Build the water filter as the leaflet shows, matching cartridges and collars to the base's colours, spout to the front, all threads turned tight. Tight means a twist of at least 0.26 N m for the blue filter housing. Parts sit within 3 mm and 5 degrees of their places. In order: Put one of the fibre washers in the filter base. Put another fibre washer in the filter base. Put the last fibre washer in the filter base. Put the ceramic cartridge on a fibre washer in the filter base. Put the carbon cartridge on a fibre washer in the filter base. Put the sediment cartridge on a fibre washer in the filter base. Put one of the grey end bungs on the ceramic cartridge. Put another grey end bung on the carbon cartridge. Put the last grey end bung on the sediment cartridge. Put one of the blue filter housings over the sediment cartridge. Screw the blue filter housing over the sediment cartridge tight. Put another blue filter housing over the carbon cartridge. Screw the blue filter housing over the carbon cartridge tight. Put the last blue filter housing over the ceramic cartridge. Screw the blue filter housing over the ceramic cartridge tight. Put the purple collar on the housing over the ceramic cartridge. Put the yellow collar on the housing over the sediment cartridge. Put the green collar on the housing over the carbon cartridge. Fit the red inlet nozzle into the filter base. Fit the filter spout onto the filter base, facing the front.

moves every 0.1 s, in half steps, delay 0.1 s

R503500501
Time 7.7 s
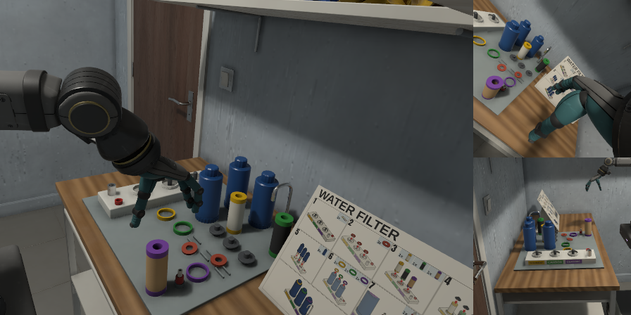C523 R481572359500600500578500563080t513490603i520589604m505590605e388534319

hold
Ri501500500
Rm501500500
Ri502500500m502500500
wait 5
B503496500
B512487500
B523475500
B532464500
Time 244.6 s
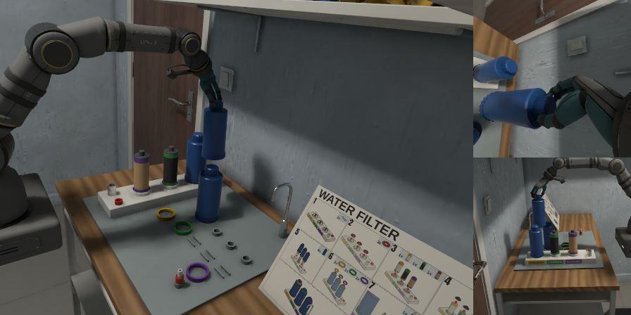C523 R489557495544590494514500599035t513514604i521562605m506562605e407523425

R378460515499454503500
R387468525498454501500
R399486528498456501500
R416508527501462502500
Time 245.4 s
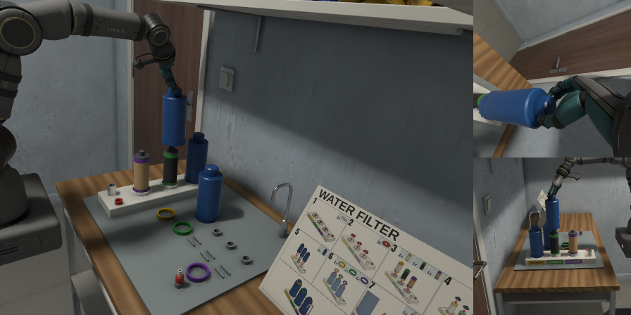C523 R457554503542590513470500595035t513514604i521562605m506562605e393515417

hold
hold
hold
R499508498499500503500t502521495
R497520499
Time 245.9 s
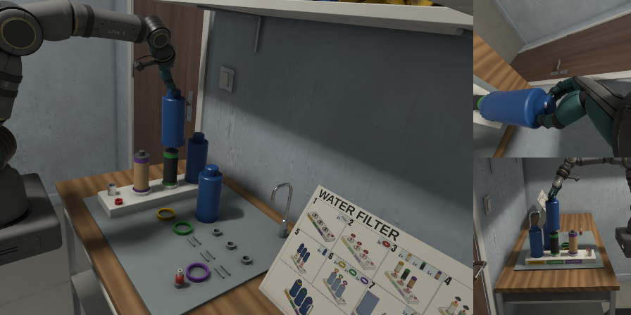C523 R457555503541590514468499595035t513514604i521562605m506562605e393515417

R498534501500500504500
R500546500
R502564499
R502580499500500500500
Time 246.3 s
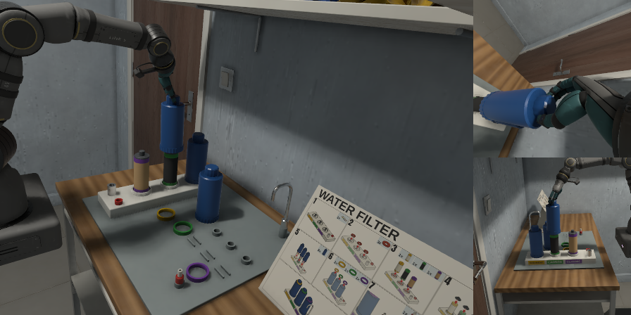C523 R457561503539591514468499595035t513514604i521562605m506562605e394515417

R502592499
R500596500
R499594498
R499588498
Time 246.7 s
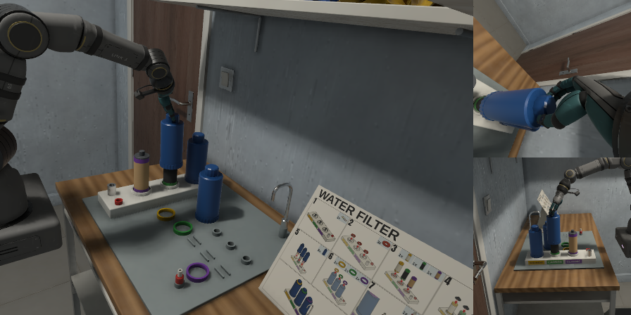C523 R457577503539591514468499595035t513514604i521562605m506562605e396516418

R501574497
R502558499
R502542499
R499532498
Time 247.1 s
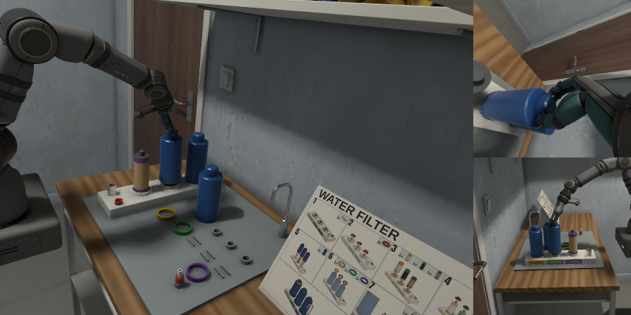C523 R457590503539591514468499595035t514514604i521562605m506562605e400518418

R499520498
hold
hold
hold
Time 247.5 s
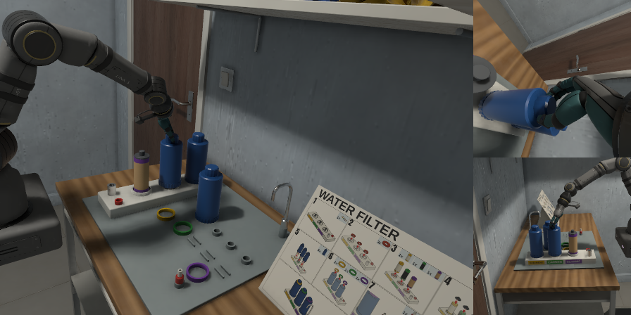C523 R457593503540591514468499595035t513514604i520562605m505562605e402518419

R499504498t502516497i499491498m500492498
Rt501505499i500497499m500497499
Rt500499500i500501500m500501500
Rt500499500i500501500m500501500
Rt500498500i500502500m500502500
Rt500498500i500502500m500502500
Rt500495500i500507500m500506500
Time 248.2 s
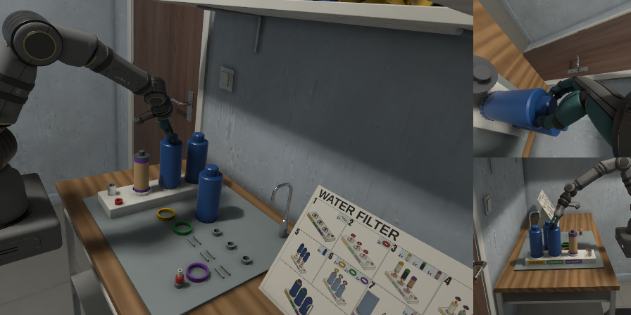C523 R457594503539591514468499595040t512512604i521564605m505565605e402518419

Rt500494500i500508500m500508500
Rt500496500i499506500m500506500
hold
hold
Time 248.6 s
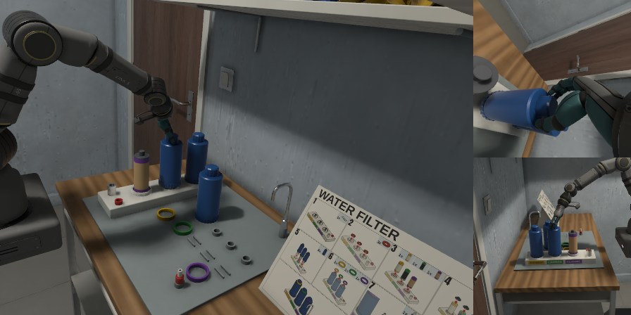C523 R457594503539591514468499595052t512507604i520572605m505572605e402518419

R503498501499500507500
R504498500496500515500
R507498501491500524500
R507498501487500532500
R507498501487500536500
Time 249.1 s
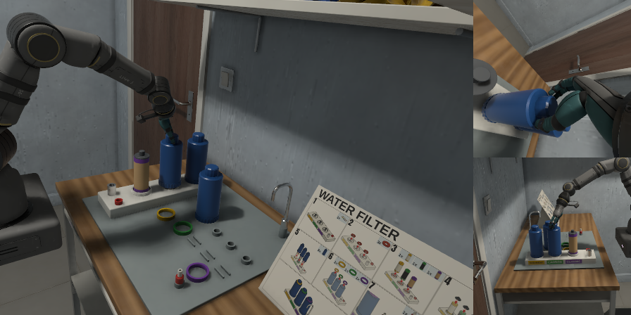C523 R457593503533594512468499595052t512507604i520572605m505572605e404520420

R509500501485500537500
R508500499486500534500
R506500499488500529500
R504500500492500523500
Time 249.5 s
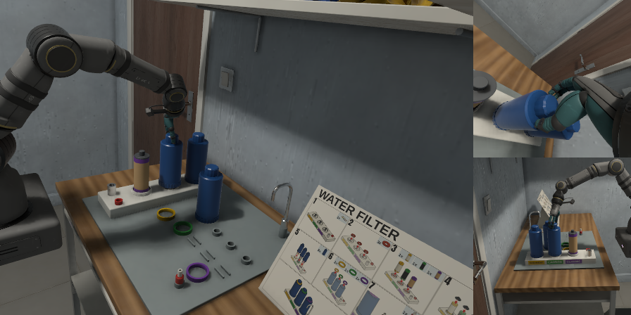C523 R457594503512599504468500595052t512507604i520572605m505572605e410525424

R504500500494500518500
hold
hold
hold
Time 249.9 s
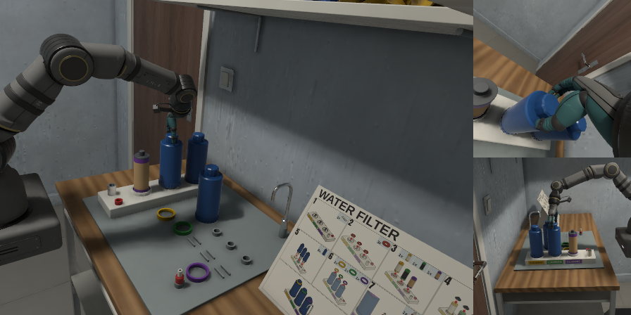C523 R458594503500600500468500595052t512507604i520572605m505572605e414528426

Rt500504500i500498500m500497500
Rt500510500i500492500m500492500
Rt500512500i500488500m500488500
Rt500503500i500499500m500499500
Rt501509499i500497499m500497499
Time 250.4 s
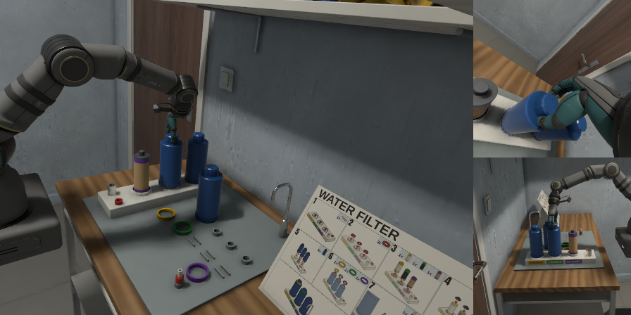C523 R458594503500600500468500595039t512514604i520565606m505565605e414528426

Rt502516497i499494499m500495498
Rt502520495i499491498m500491497
Rm500492498
Rt501520495i499489498m500490498
hold
hold
Ri499490499
hold
hold
R498500501
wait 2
R499500503500546500500t502524493i499489498m500489497
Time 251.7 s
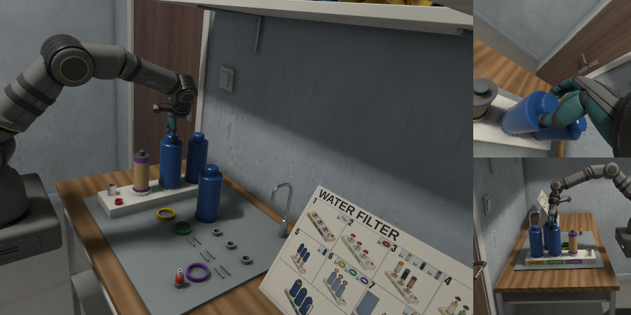C523 R458594503500600500468500595035t512516604i520564605m505564605e414528426

R499500503500592500500t503532489i498485496m500486495
R498500501500626500500t504533488i498484496m499485495
R500502500500632500500t505534488
R500500500500626500500i498486497
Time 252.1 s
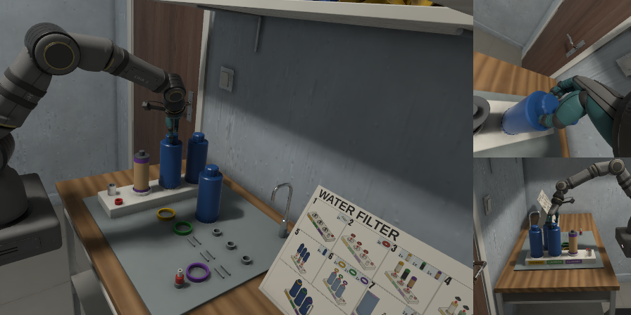C523 R457594503500600499508501600034t510516604i520563605m505563605e406522425

R500500500502616499500
R500500500502612499500i498485497
R500500500502612499500
R501500502499616498500
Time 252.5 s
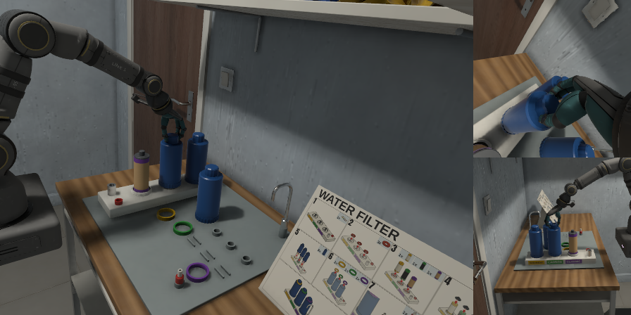C523 R457594503499600499571501570034t511517604i520563605m505563605e392518429

R503500501499622498500
R503500501498632496500
R502500499498638496500
R502500499498640496500
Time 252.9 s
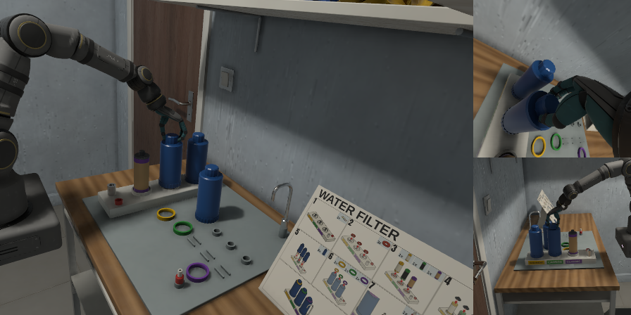C523 R457594503499600500600501507034t511517604i520564605m504564605e384522442

R502500499499640498500
R502500499500634500500t505527491i499487497m500487496
R501500497500598500500t502511498i499495499m500495499
R501500497500554500500t500499500i500501500m500501500
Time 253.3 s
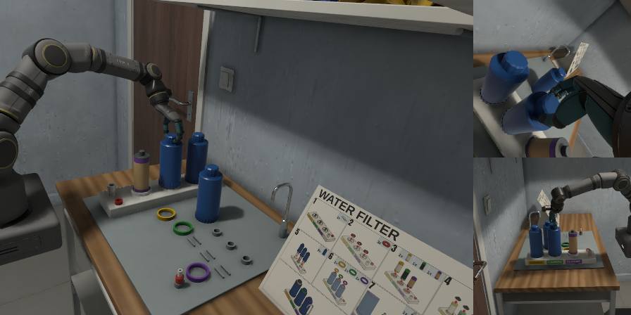C523 R457594503500600500573500432034t511517604i520564605m505564605e388537458

Rt500499500
Rt500498500i500501500m500501500
Rt500498500i500502500m500502500
Rt501495500i500505500m500505500
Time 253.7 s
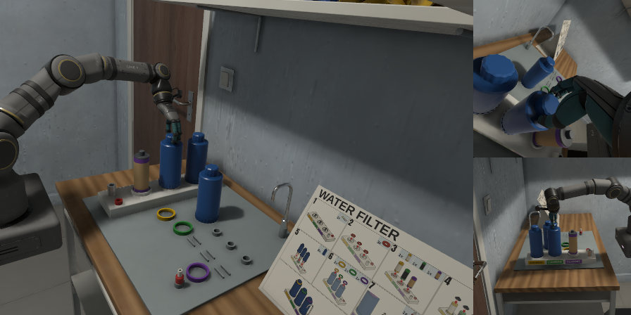C523 R457594503500600500555500417039t511514604i520566605m505566605e393544461

Rt501490500i499509500m500508500
Rt502493500i500506500m501506500
Rt501496500i500501500m501502500
R501500497500494500500
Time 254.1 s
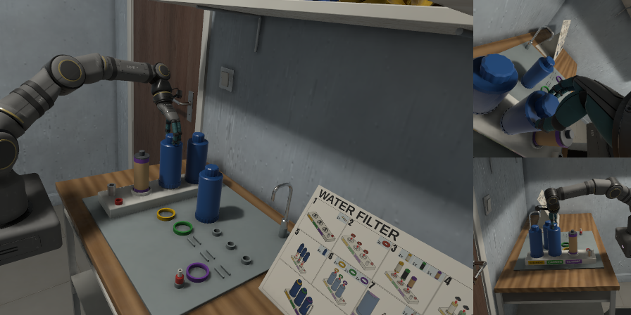C523 R457594503500600500555500417054t512507604i520573605m505573605e393544461

R502498499500460500500
R502498499500416500500
R501498497500382500500
R498498496500368500500
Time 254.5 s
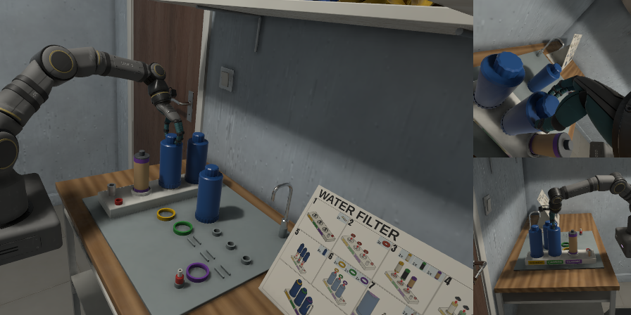C523 R458594503500600500577500436053t512506604i520571605m506572605e389538459

R499500498500366500500
R498500501500366500500
R499500498500370500500
R499500498502376499500
